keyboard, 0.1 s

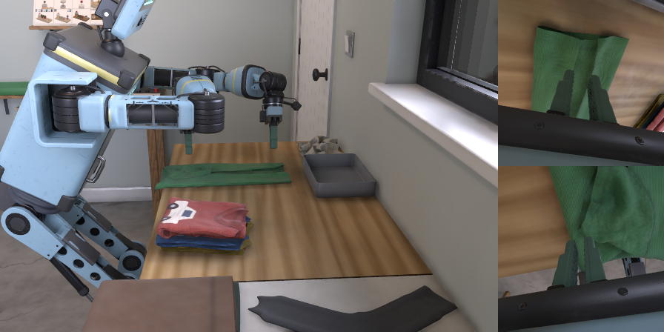R -202 527 1521, -1 100 0, 7 0 -100, 10. L 80 510 1517, 1 93 -38, 7 -38 -92, 19. Base. Camera 602, 0 36 93, 100 0 0

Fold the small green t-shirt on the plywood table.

R> d1 s1
